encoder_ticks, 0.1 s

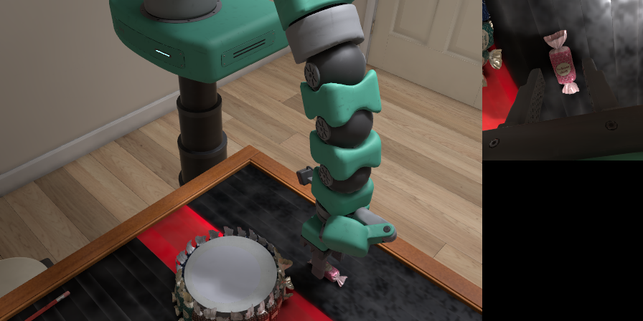R joints -85 23 11 17 -11 14 -15, 208 590 783, -1 -1 -100, -100 3 1, 42. Torso joints 395. Camera 658 850 1432, -53 -55 -65, -72 70 -1
1078,2311,2170,2244,1924,2206,1876,42,395

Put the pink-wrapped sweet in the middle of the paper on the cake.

1076,2318,2170,2241,1933,2201,1870,42,395
